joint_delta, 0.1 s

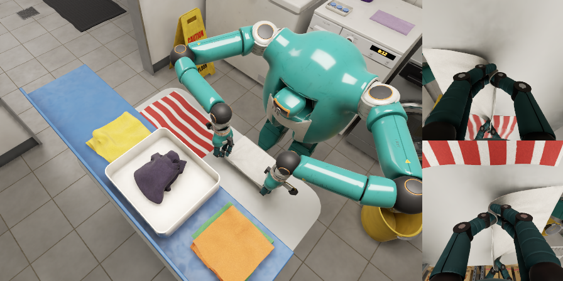R joints 85 53 -69 114 85 -82 -101, 411 -88 894, 0 12 -99, -100 0 0, 0, tips 0 -2 145, 12 4 147, -12 6 147. L joints 94 62 -82 118 89 -72 -103, 409 128 894, 1 -10 -100, 100 1 1, 0, tips 0 0 144, 12 -1 146, -12 -5 148. Torso joints 460. Base. Camera 845 239 1809, -41 -37 -83, -70 72 2

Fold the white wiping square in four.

R501498499494494501496500t500530478i500473484m500474485 L502495500488498497494500t500472479i500522486m500528483 B500500500
